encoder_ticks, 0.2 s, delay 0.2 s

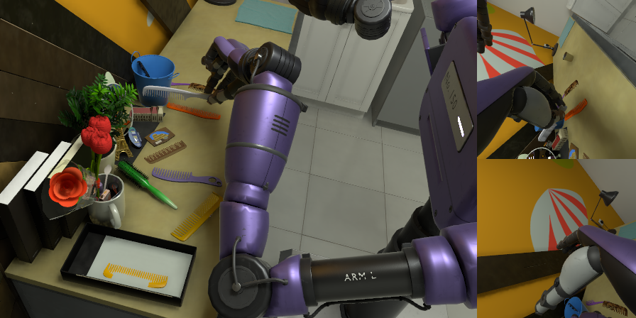R joints 150 20 -122 140 -128 108 33, 697 -198 448, 97 23 -12, 25 -96 11, 168, tips 26 -18 216, 37 182 218, 7 183 219, -22 184 213, -49 181 180. L joints 68 14 -59 114 42 -74 -4, 715 -126 120, 52 -7 -85, -18 97 -19, 0, tips 27 -68 217, 41 -94 219, 11 -95 219, -18 -76 97, -39 -73 89. Torso joints 400. Camera 532 835 836, 6 -71 -70, -97 -21 14
3753,2279,655,3637,592,3273,2424,168,26,-18,216,37,182,218,7,183,219,-22,184,213,-49,181,180,2825,2208,1380,3343,2525,1201,2002,0,27,-68,217,41,-94,219,11,-95,219,-18,-76,97,-39,-73,89,400

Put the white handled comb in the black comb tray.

3753,2279,654,3637,593,3273,2424,168,26,-18,216,37,182,218,7,183,219,-22,184,213,-49,181,180,2838,2282,1414,3460,2603,1125,2013,0,30,-99,205,37,-79,213,9,-80,212,-18,-76,97,-39,-74,88,400
